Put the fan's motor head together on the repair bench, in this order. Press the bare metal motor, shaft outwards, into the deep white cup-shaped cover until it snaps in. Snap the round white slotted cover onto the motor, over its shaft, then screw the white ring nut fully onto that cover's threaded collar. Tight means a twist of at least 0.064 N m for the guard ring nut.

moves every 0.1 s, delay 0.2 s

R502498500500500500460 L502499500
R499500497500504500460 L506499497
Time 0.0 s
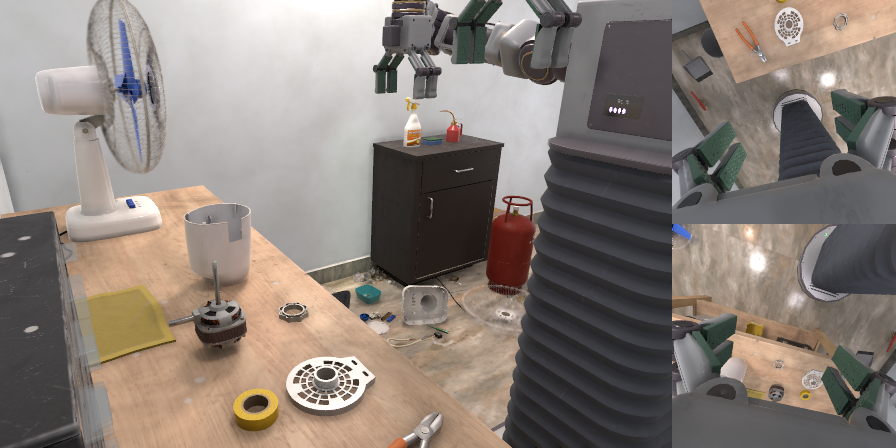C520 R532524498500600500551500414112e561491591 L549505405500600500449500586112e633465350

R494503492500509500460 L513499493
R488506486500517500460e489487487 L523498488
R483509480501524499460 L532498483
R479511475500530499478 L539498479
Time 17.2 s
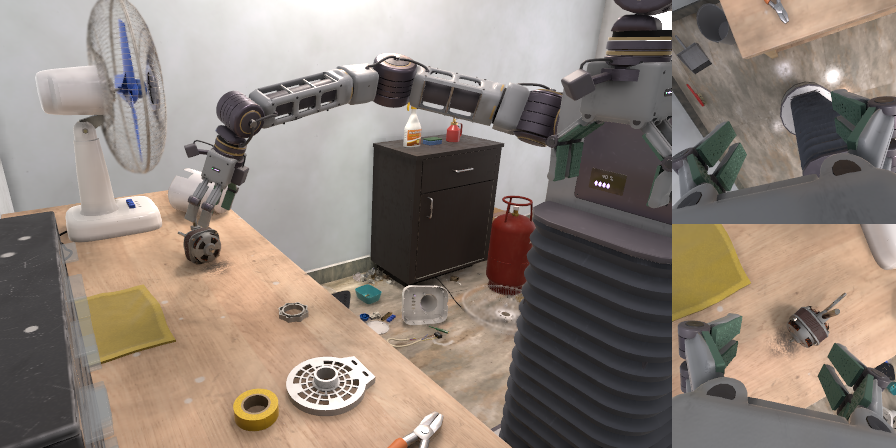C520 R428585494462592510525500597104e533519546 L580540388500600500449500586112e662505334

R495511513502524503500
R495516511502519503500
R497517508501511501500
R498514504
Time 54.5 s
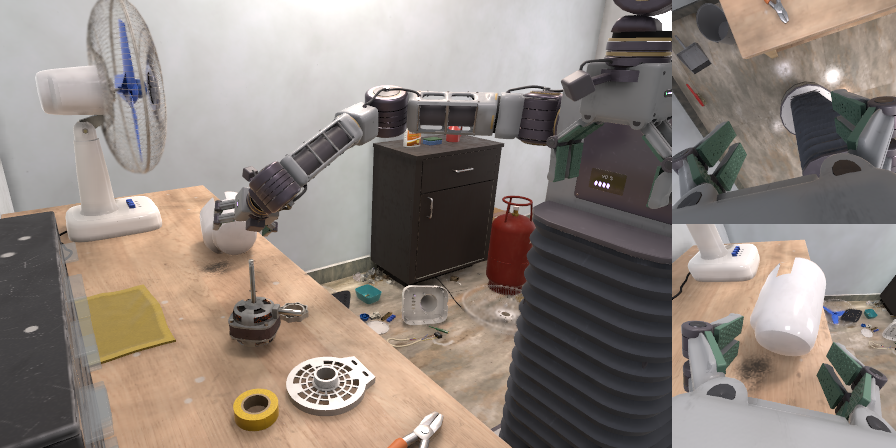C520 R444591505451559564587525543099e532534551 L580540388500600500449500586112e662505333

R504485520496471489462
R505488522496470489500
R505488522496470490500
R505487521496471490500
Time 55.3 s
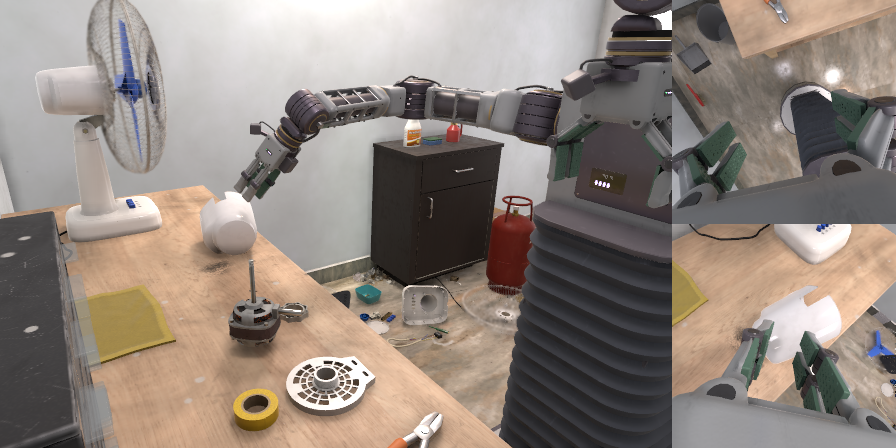C520 R448579521441580511536514592038e554535586 L580540388500600500449500586112e662505333

R505492519494477492500
R504494522491477494500
R502496523488479496500
R500499524483484498500
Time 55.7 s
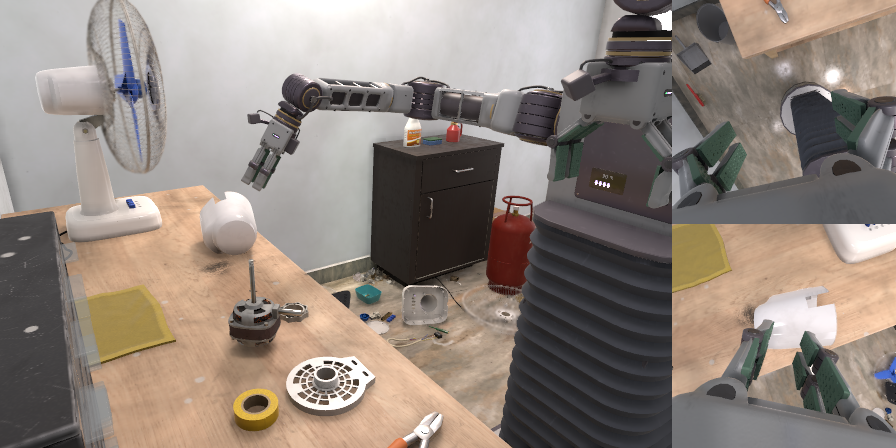C520 R450576529452587486503518598038e562536593 L580540388500600500449500586112e662505333

R498502524480488500500
R497504523478493502500
R495505519478497503500
R495507518478500503500
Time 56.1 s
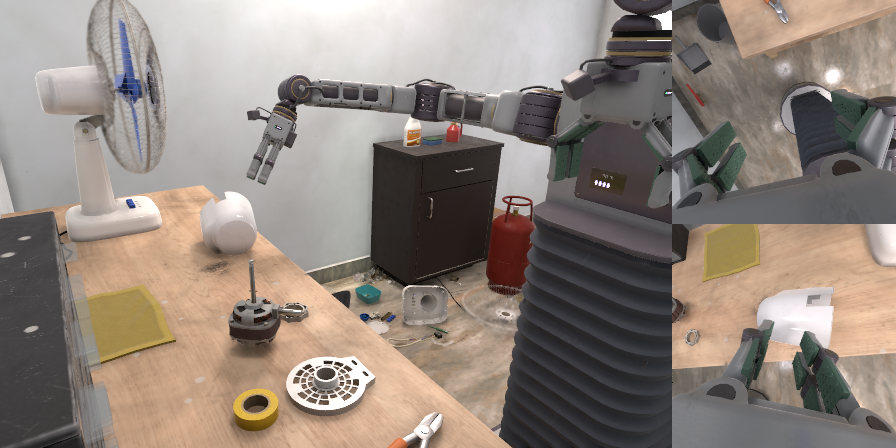C520 R449576539462581455480540589038e567538597 L580540388500600500449500586112e662505333

R495506516479501503500e503507502 Le498499501
R495506516480502503500
R495505515480503504500
R495507516481503503500
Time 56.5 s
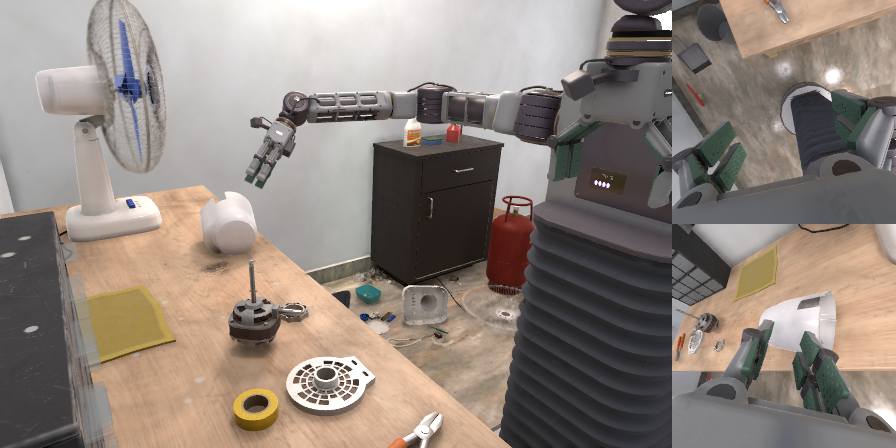C520 R447580547460562433477564573038e571540599 L580540388500600500449500586112e662505333

R496505512483502503500
R496504511484502503500
R497504511485502502500
R497504513485502502500
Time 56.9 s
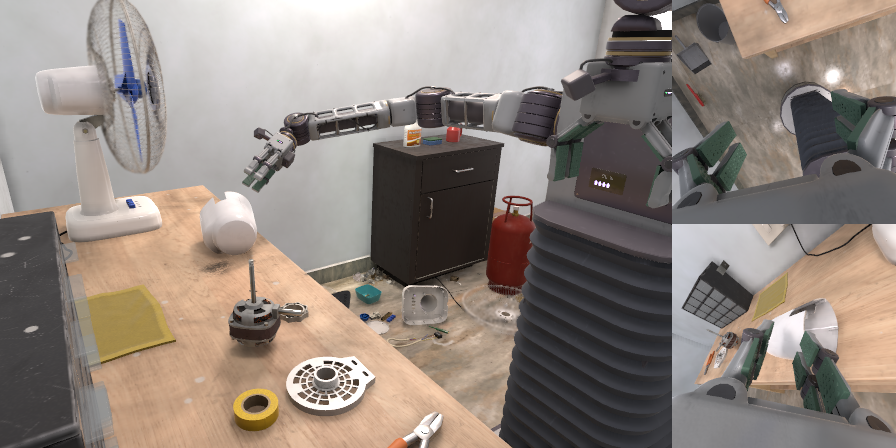C520 R444583554455539420475581554038e570542599 L580540388500600500449500586112e662505333

R496503512485502502500
R496503512485502502500
R497503511485502503500
R497503511485503503500
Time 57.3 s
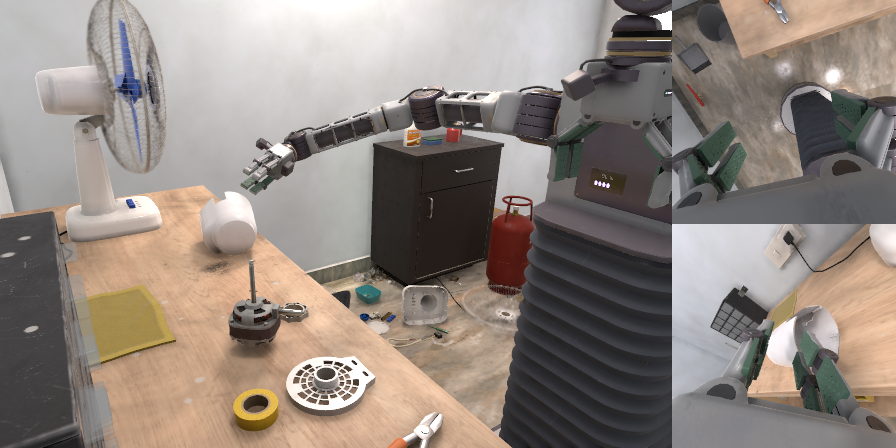C520 R442586560451520415474590536038e565541595 L580540388500600500449500586112e662505333

R496504508485503502500
R495506502485502502500
R494509497485502502500
R495509493487502502500
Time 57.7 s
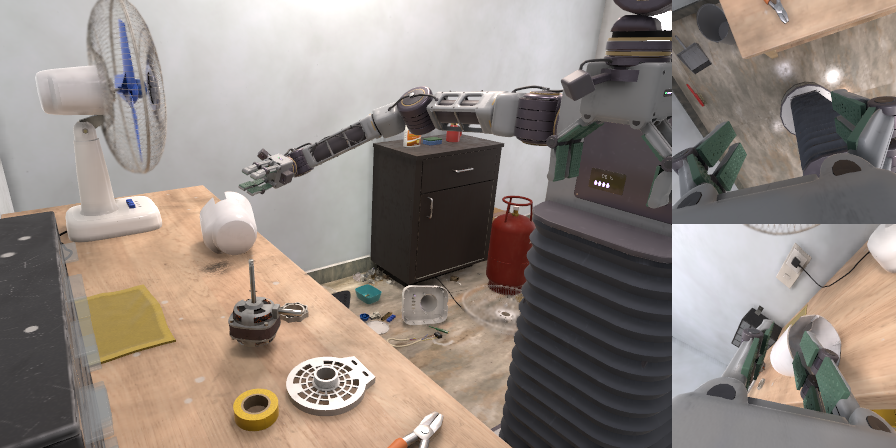C520 R440588564448500414472595517038e557543589 L580540388500600500449500586112e662505333

R497507490490502502500e491520485
R499504490494502501500
R501501494497501500500
R501498497
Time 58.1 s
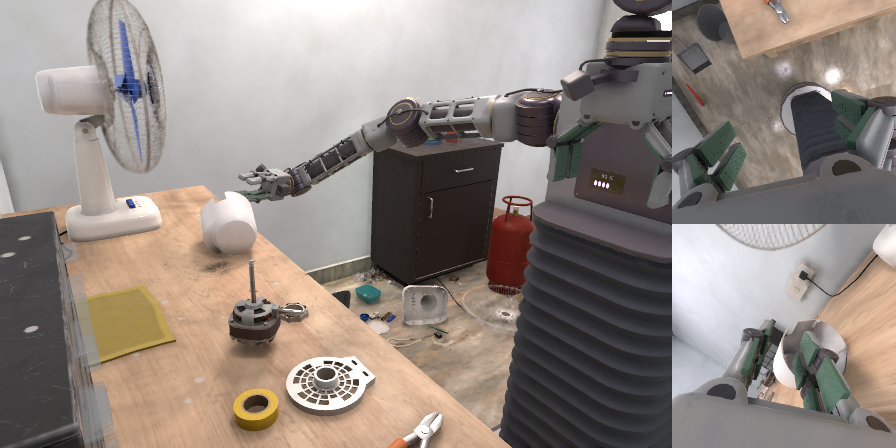C520 R437593562447483417469595500038e550551581 L580540388500600500449500586112e662505333

hold
R502498498
hold
hold
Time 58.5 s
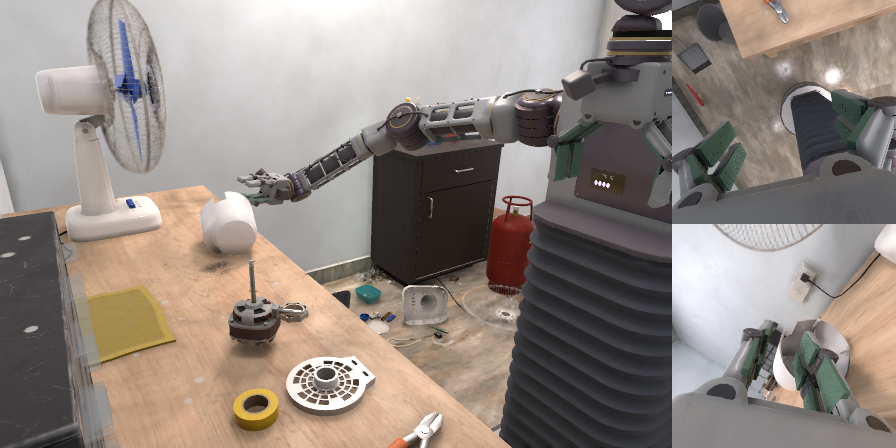C520 R436594561446480418469595498038e550552580 L580540388500600500449500586112e662505333

hold
R497496493500500501494
R493494486
R490493481
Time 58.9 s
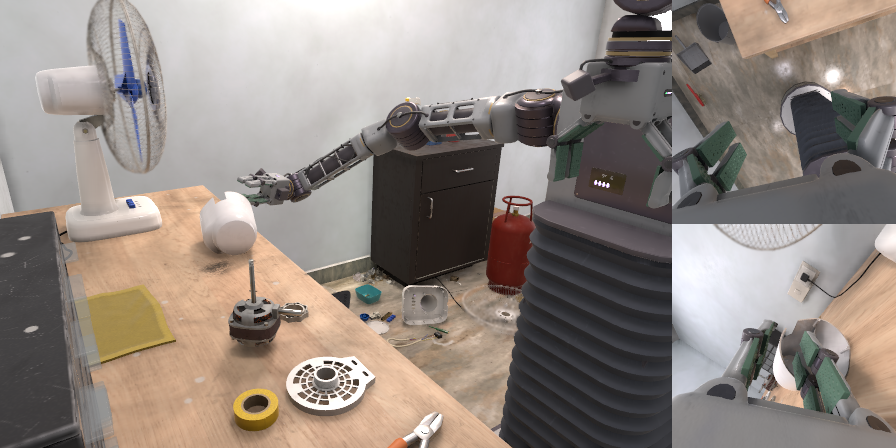C520 R436594560446480418469595498038e550552580 L580540388500600500449500586112e662505333

R490493481
R490493480
R490493481499500501500
R492493484
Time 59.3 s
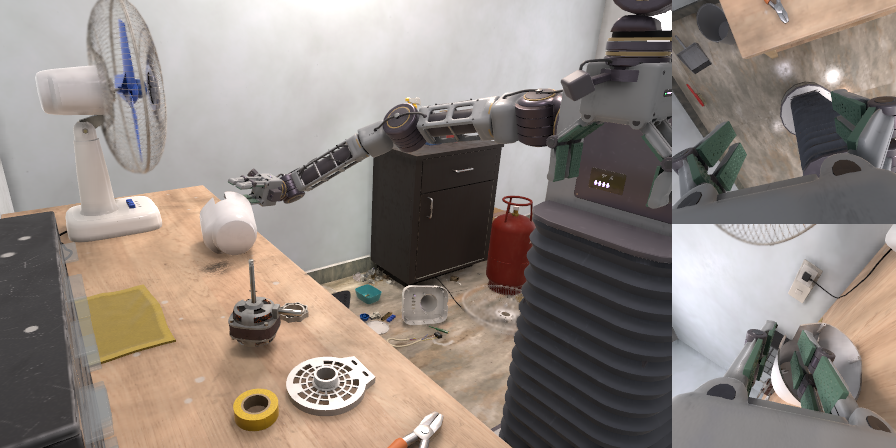C520 R431592551446480418469595498032e547553576 L580540388500600500449500586112e662505333

R494495487
R497495492
R500496495
hold
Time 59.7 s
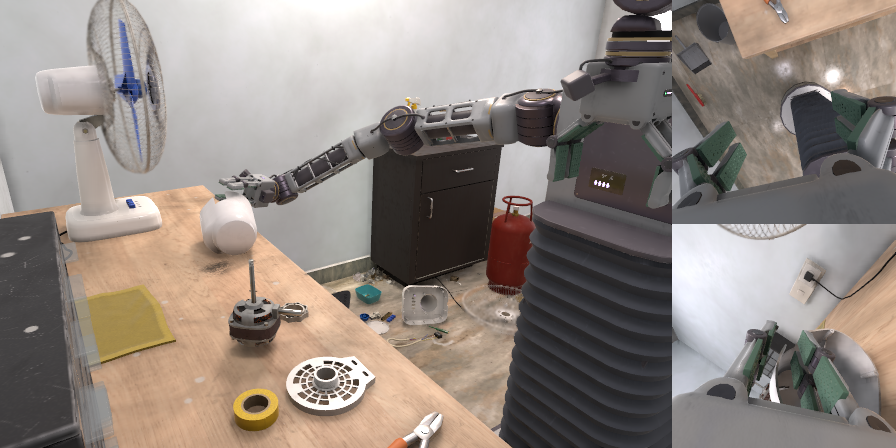C520 R427591546446479418468595497032e545554574 L580540388500600500449500586112e662505333

hold
R502498499501500500468
hold
hold
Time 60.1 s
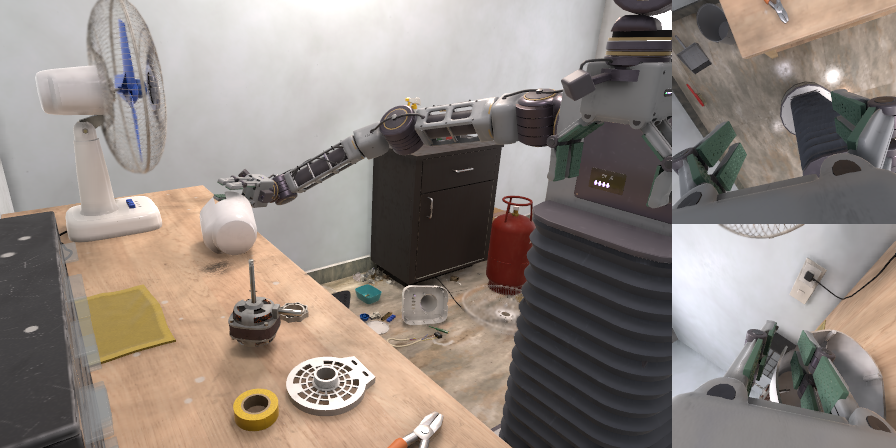C520 R427590546446479418468595497032e545554573 L580540388500600500449500586112e662505333

hold
hold
hold
hold
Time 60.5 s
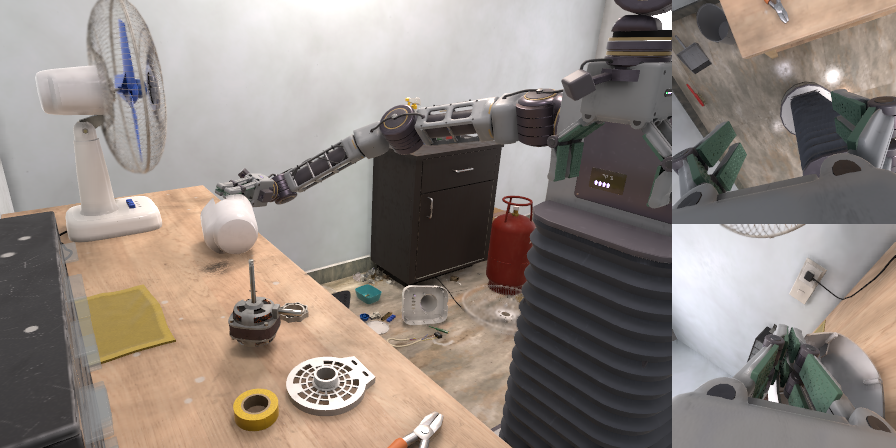C520 R427590546446479418467595497003e545553573 L580540388500600500449500586112e662505333

hold
R502494499
R503488498500500500500
R504483495502499502500
R506484489504497505500
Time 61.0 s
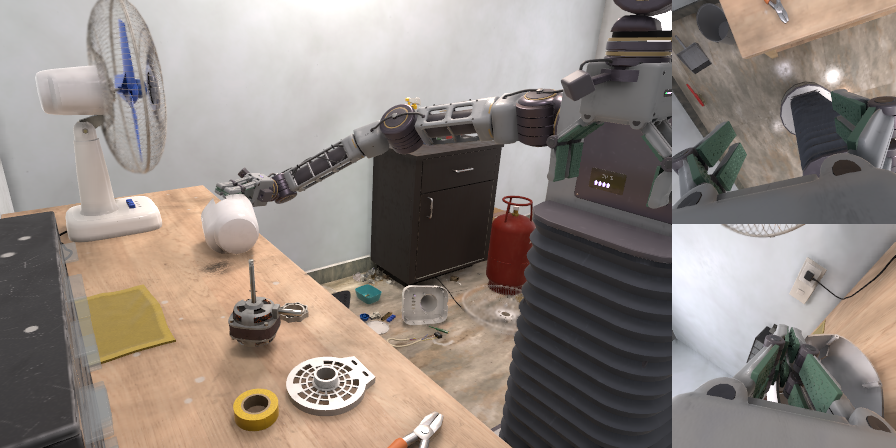C520 R427589545446480418468595498003e545553574 L580540388500600500449500586112e662505333

R507484483506495508500
R509484478508494509500
R510483474510493510500
R511482472511493512500
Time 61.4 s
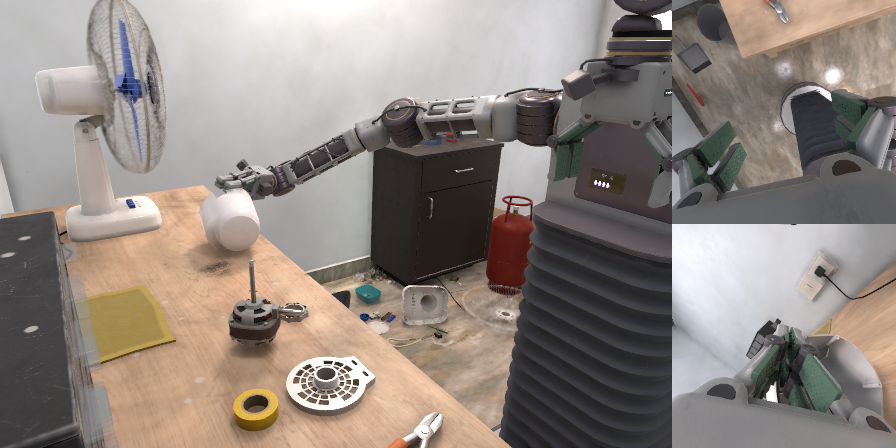C520 R428584540452482414460592503002e546549576 L580540388500600500449500586112e662505333

R512482471512492513500e497488497
R513483471512492512500e496486497
R513485471512492512500
R513487470512492512500
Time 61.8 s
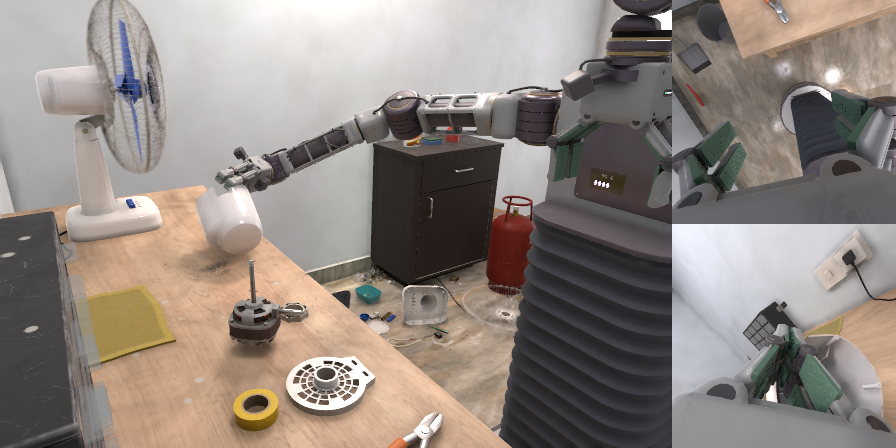C520 R433577527466492406443581514002e546542578 L580540388500600500449500586112e662505333

R514488470512492512500
R515489470512493512500
R515491471512493512500
R515493472512492512500
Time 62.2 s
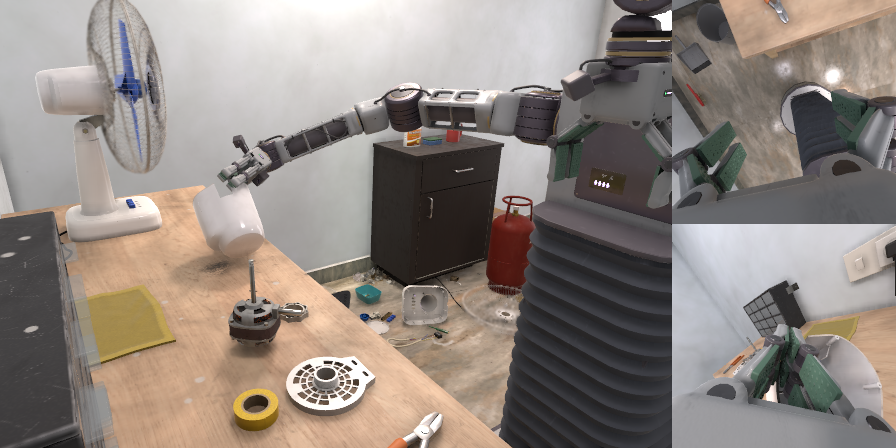C520 R437573516476503403429568520002e547539578 L580540388500600500449500586112e662505333

R515494471512492513500
R516496471512492512500
R516497472512492512500
R516499472512492512500
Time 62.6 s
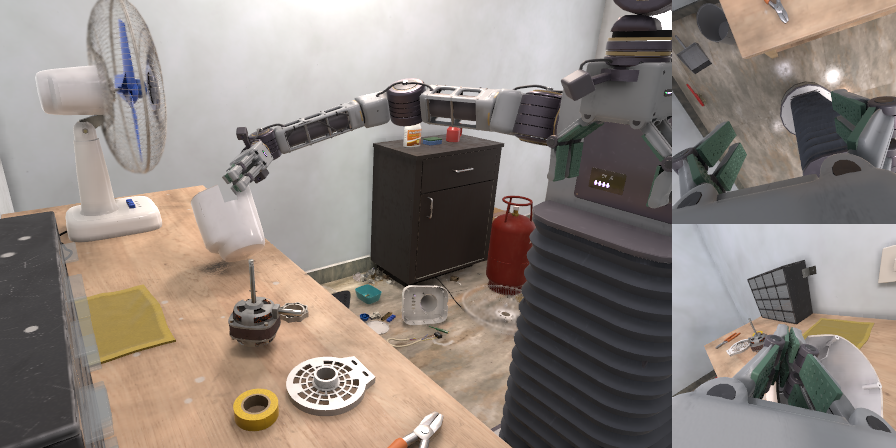C520 R442571504485517403416550522002e548536579 L580540388500600500449500586112e662505333

R516501472512492512500
R516502474512492512500
R516503476512492513500
R515506480512493512500
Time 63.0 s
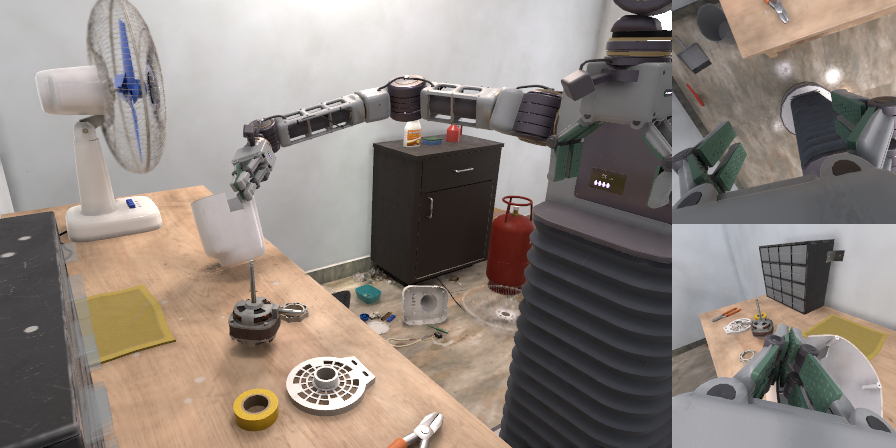C520 R449572490492534406406528518002e547532579 L580540388500600500449500586112e662505333

R514508484512493512500
R513509487512493512500
R511507489510493510500e498499496
R510506491508495508500
